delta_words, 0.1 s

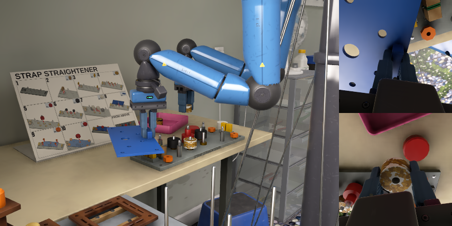R 65 310 1360, 0 100 -1, 56 1 83, 43. L -60 300 996, 0 100 0, 97 0 26, 13. Base. Camera 404, 0 24 97, 100 0 0

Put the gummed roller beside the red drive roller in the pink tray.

R left 18 away 50 ccw 2 close 10 L up 1 tipaway 0 close 13 B500500500
